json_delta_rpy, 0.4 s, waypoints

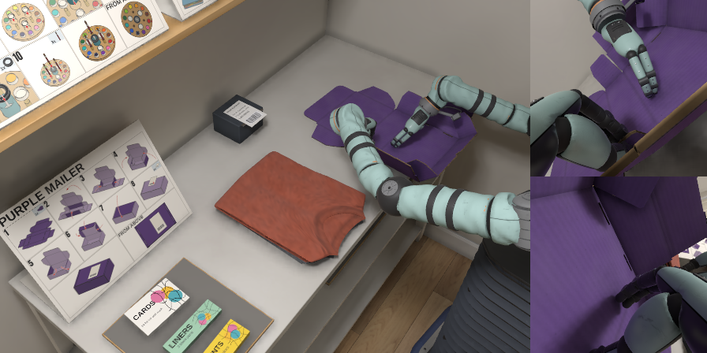R 558 -113 15, 35 2 -94, -1 100 1, 58, tips 11 5 105, 15 75 105, 3 77 105. L 605 21 60, 2 -14 -99, -14 98 -14, 0, tips 12 -34 104, 17 -43 105, 3 -45 105. Base. Camera -23 1058 1140, 49 -48 -72, -70 -71 0

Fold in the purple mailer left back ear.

{"right": {"position": {"x": 0.9, "y": -1.6, "z": -10.2}, "rotation": {"roll": -1.1, "pitch": 0.4, "yaw": -0.3}, "grip": 0.77, "thumb": {"thumb_x": 1.8, "thumb_y": -2.6, "thumb_z": 0.0}, "index": {"index_x": 2.2, "index_y": 1.0, "index_z": 1.0}, "middle": {"middle_x": 0.0, "middle_y": -0.3, "middle_z": 0.0}}, "left": {"position": {"x": -20.4, "y": -6.5, "z": 6.1}, "rotation": {"roll": 5.3, "pitch": -2.0, "yaw": -0.2}, "thumb": {"thumb_x": 6.3, "thumb_y": -35.3, "thumb_z": -22.8}, "index": {"index_x": -1.6, "index_y": 23.4, "index_z": -13.6}, "middle": {"middle_x": 1.8, "middle_y": 14.1, "middle_z": -8.2}}, "base": {"forward": 0.1, "left": 0.0, "turn_left": 0.0}}
